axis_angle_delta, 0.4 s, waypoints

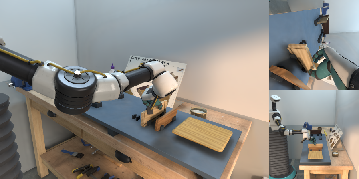R 477 -602 119, 64 -19 -74, 29 96 0, 30, tips 15 24 124, 24 69 125, 6 69 125, -10 40 66, -22 39 60. Base. Camera -281 -792 462, 88 34 -32, 38 -93 4

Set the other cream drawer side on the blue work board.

position: -0.1 0.0 -2.6; rotation: 0.91 0.31 0.26 0.1; gripper: 3.0; thumb: 0.0 0.0 0.0; middle: 0.0 0.0 0.0; ring: 0.0 0.0 -0.1; little: 0.1 0.0 0.0
base: 0.0 0.0 0.0
